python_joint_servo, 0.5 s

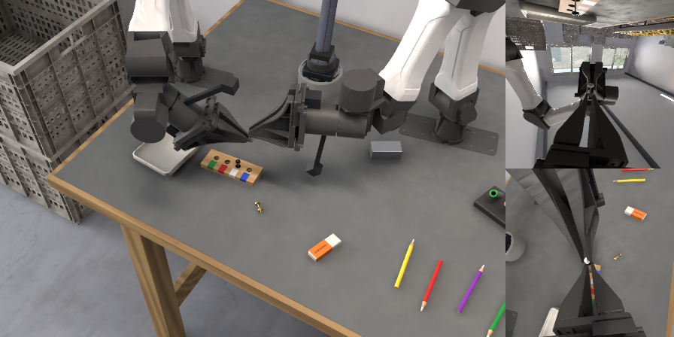R joints 19 14 105 61 48 95, 327 -54 128, -21 64 -74, 96 26 -4, 6. L joints 38 4 151 -67 51 -7, 319 -33 137, 23 -97 3, 96 23 14, 9. Camera 1032 262 902, -61 -26 -75, -36 93 -3
right.servo_j([0.330, 0.237, 1.825, 1.066, 0.839, 1.657])
right.gripper.move(0.006)
left.servo_j([0.665, 0.072, 2.628, -1.166, 0.897, -0.118])
left.gripper.move(0.009)

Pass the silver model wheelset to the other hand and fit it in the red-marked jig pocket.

right.servo_j([0.338, 0.237, 1.825, 1.066, 0.844, 1.654])
right.gripper.move(0.000)
left.servo_j([0.664, 0.072, 2.629, -1.166, 0.896, -0.118])
left.gripper.move(0.005)
